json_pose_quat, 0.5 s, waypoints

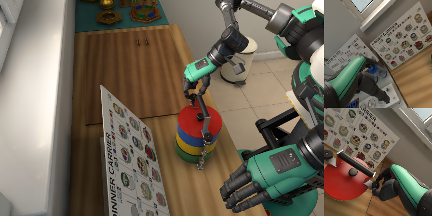R 507 -59 187, 0 2 -100, 100 -1 0, 11, tips 16 29 125, 15 65 126, 6 44 71, -10 40 63, -22 41 57. L 505 334 315, 0 0 -100, -100 0 0, 96, tips 15 12 123, 21 -106 124, 4 -106 125, -13 -107 122, -28 -104 102. Base. Camera 738 527 802, -14 -66 -74, -98 18 2
{"right": {"position": [0.507, -0.059, 0.187], "rotation": [0.007, -0.711, -0.703, -0.005], "gripper": 0.011, "thumb": [0.016, 0.029, 0.125], "index": [0.015, 0.065, 0.126], "middle": [0.006, 0.044, 0.071], "ring": [-0.010, 0.040, 0.063], "little": [-0.022, 0.041, 0.057]}, "left": {"position": [0.505, 0.334, 0.315], "rotation": [0.000, 0.707, -0.707, 0.000], "gripper": 0.096, "thumb": [0.015, 0.012, 0.123], "index": [0.021, -0.106, 0.124], "middle": [0.004, -0.106, 0.125], "ring": [-0.013, -0.107, 0.122], "little": [-0.028, -0.104, 0.102]}, "base": [0.000, 0.000, 0.000]}

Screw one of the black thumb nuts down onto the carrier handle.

{"right": {"position": [0.506, -0.058, 0.188], "gripper": 0.012, "thumb": [0.000, 0.030, 0.125], "index": [0.030, 0.065, 0.126], "middle": [0.006, 0.044, 0.070], "little": [-0.021, 0.041, 0.056]}}
